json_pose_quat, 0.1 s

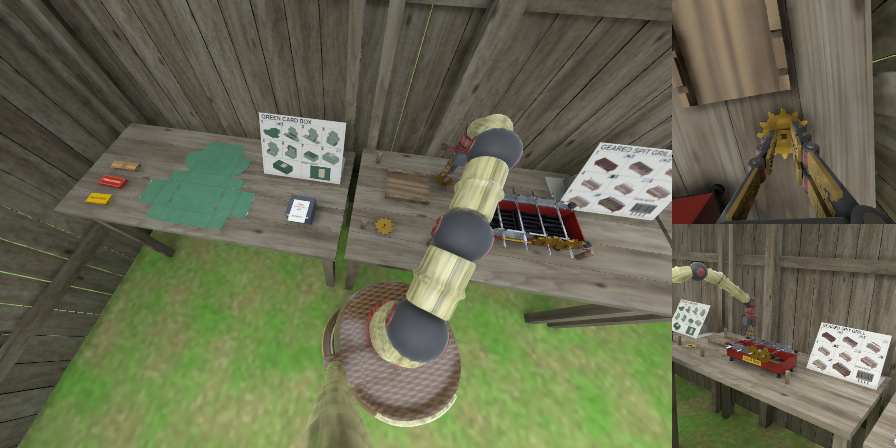R 656 -494 49, 1 0 -100, 88 -48 1, 22. Base. Camera 46 171 918, 46 -8 -89, -18 -98 0
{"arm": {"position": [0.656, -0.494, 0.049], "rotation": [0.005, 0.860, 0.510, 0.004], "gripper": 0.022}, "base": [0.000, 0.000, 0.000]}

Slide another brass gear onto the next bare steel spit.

{"arm": {"position": [0.636, -0.496, 0.088], "rotation": [0.037, 0.855, 0.517, 0.028], "gripper": 0.001}}
